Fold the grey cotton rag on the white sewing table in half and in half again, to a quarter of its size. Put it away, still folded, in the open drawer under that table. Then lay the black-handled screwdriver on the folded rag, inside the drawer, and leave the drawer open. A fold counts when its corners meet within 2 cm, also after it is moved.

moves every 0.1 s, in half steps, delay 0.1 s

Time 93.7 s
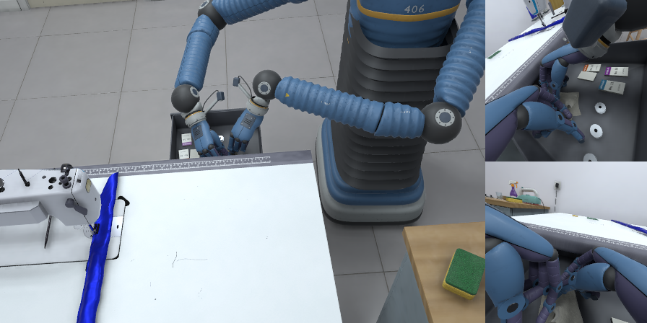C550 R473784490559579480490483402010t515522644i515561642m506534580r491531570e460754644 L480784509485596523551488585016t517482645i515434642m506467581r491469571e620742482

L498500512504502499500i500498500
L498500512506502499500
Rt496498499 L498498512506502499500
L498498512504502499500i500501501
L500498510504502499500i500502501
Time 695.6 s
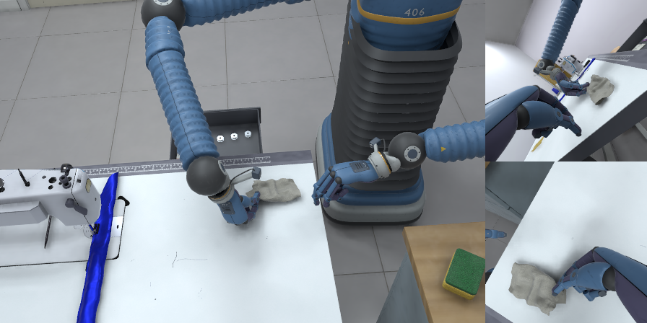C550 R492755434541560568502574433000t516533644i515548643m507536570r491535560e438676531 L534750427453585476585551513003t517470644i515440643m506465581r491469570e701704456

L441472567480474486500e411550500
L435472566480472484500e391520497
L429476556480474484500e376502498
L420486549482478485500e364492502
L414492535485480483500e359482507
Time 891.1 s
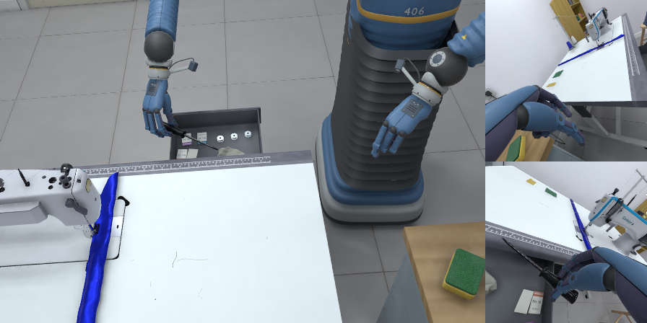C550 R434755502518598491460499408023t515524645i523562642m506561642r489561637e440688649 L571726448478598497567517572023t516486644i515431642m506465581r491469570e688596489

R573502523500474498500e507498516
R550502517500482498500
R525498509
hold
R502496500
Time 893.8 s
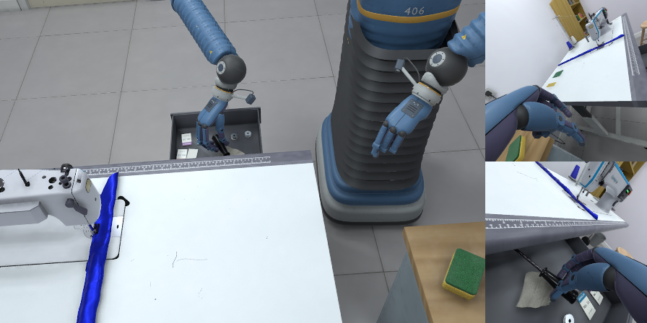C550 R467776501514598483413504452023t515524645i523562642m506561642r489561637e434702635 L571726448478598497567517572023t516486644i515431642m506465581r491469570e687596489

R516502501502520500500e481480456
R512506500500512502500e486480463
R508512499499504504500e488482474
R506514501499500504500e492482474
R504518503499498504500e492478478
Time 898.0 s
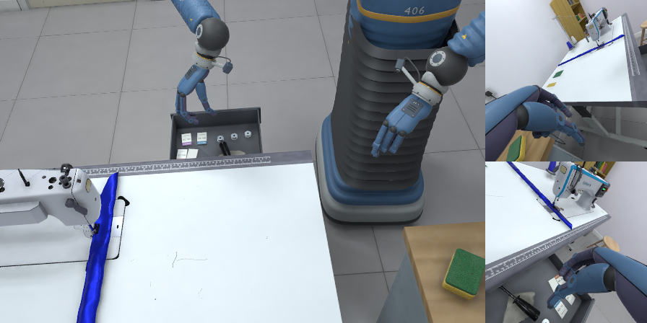C550 R457742501520597485407514466042t515513644i523570642m506570642r489570637e434699636 L571726448478598497567517572023t516486644i515431642m506465581r491469570e688596489

hold
R502496500500500500500
hold
R502496502
hold
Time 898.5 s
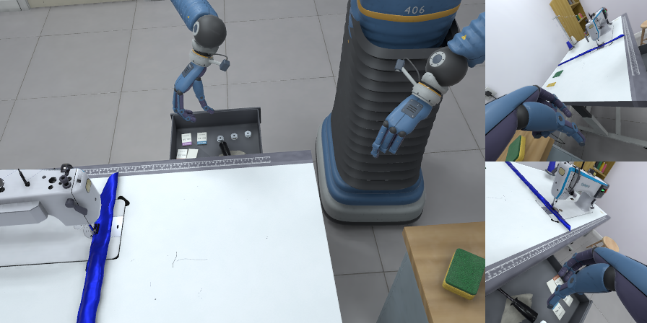C550 R456741501520597485407514466042t515513644i523570642m506570642r489570637e434699636 L571726448478598497567517572023t516486644i515431642m506465581r491469570e688596489

hold
hold
hold
hold
hold
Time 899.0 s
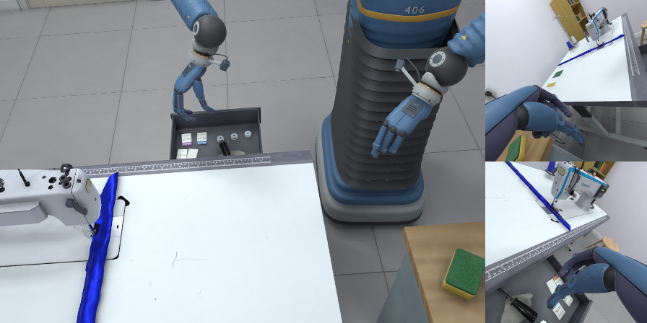C550 R456741501520597485407514466042t515513644i523570642m506570642r489570637e434699636 L571726448478598497567517572023t516486644i515431642m506465581r491469570e688596489

done
